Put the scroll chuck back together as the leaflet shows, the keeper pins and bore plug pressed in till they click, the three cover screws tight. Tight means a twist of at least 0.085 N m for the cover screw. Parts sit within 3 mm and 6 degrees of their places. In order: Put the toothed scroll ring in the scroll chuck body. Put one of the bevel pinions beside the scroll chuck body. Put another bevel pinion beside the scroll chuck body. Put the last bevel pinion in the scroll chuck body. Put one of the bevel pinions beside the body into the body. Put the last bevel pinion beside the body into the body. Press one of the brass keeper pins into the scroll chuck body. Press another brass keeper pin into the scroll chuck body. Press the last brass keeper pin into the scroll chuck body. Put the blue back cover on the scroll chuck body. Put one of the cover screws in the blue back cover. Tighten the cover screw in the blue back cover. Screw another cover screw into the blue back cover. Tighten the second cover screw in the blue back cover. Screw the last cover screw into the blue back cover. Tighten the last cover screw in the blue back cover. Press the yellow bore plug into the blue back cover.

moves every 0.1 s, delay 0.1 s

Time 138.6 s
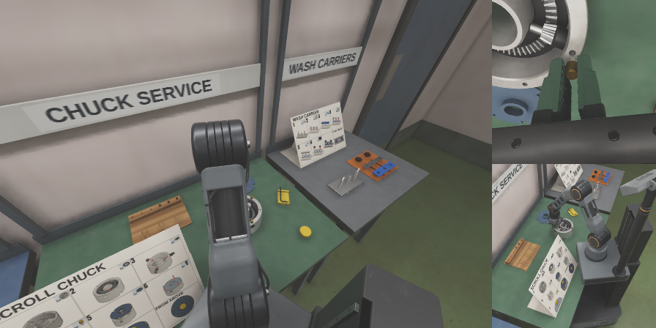C541 R477667375500600500415500448011e487552321 E441541

R500507501
R500510501
R499511500
R499510500
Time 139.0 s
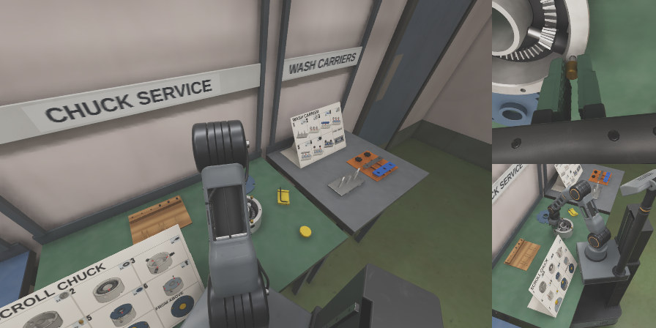C541 R477670375500600500415500448011e487553323 E441541

R500510500
R500510501
R500510501
R500503501
